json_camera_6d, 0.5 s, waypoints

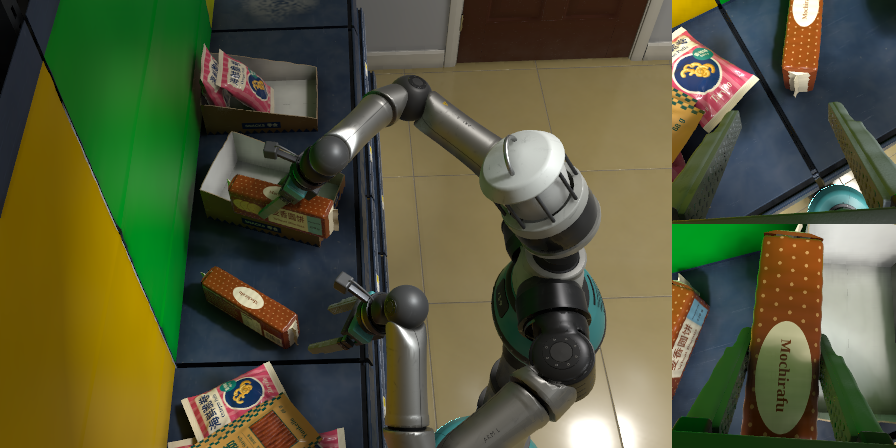R -128 -44 1608, -51 33 80, 35 -77 54, 49. L -19 186 1455, -56 25 79, 40 -75 52, 75. Camera 2643, -3 -58 -81
{"right": {"position": [-0.128, -0.044, 1.608], "rotation": [-0.785, -0.554, -0.276, 0.352, -0.766, 0.538], "gripper": 0.049}, "left": {"position": [-0.019, 0.186, 1.455], "rotation": [-0.721, -0.613, -0.322, 0.405, -0.751, 0.522], "gripper": 0.075}}

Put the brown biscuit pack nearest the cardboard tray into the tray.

{"right": {"position": [-0.173, -0.128, 1.663], "rotation": [-0.789, -0.542, -0.289, 0.331, -0.771, 0.545], "gripper": 0.044}, "left": {"position": [-0.019, 0.185, 1.455], "rotation": [-0.721, -0.613, -0.322, 0.405, -0.750, 0.523], "gripper": 0.075}}
